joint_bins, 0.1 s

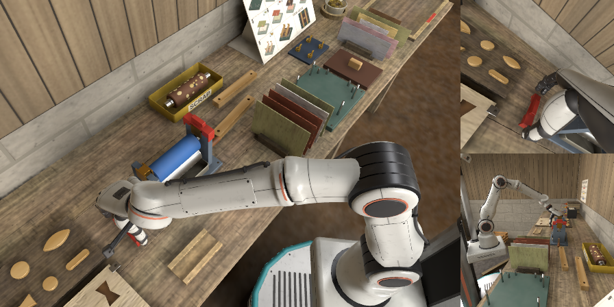R joints -1 19 98 -46 43 49, 716 -49 50, -1 1 -100, 82 -57 -2, 110, tips 21 2 177, 34 133 178, 9 133 178, -14 57 93, -30 56 84. Torso joints 380. Base. Camera 449 299 915, 1 -58 -82, -99 -9 5

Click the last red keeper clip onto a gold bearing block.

128 129 129 127 126 130 183 129 136 129 128 123 129 128 123 128 128 128 126 127 128 127 128 128 128 128
